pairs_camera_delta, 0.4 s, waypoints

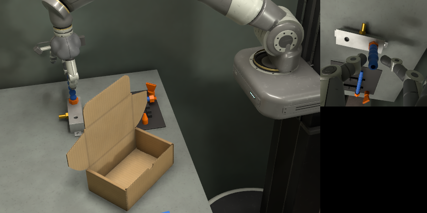R -304 -93 1643, 1 80 60, -38 -55 74, 28, tips 0 -27 176, 30 125 157, 0 25 178, -30 124 157. Base. Camera 1040, -2 -80 -60

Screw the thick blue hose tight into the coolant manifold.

position x=+0 y=+0 z=+0 rotation rx=-0.8 ry=-38.1 rz=-28.5 grip=-1 thumb thumb_x=+0 thumb_y=+0 thumb_z=+0 index index_x=+0 index_y=+0 index_z=+0 middle middle_x=+0 middle_y=+0 middle_z=+0 ring ring_x=+0 ring_y=+0 ring_z=+0 | base forward=+0 left=+0 turn_left=+0.0
